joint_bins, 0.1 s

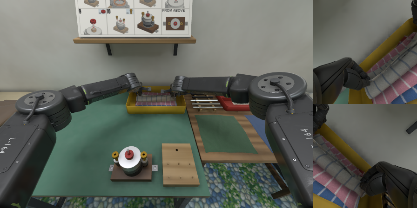R joints 102 19 -121 71 -121 43 -103, 713 -96 57, 21 0 -98, 98 0 21, 0, tips 14 38 102, 17 50 105, 4 49 105, -11 44 103, -23 46 92. L joints 91 21 -100 67 51 -51 63, 724 97 62, 20 0 -98, -98 1 -20, 2, tips 11 -35 105, 16 -44 106, 3 -55 104, -11 -44 103, -23 -45 92. Torso joints 598. Base. Head 0 40. Camera 140 0 477, 76 0 -65, 0 -100 0

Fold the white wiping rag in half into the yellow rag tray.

128 129 128 131 129 129 128 0 128 128 128 128 128 128 128 128 128 128 128 128 128 128 128 127 129 128 130 126 127 130 1 128 128 128 128 128 128 128 128 128 128 128 128 128 128 128 128 128 128 128 128 128
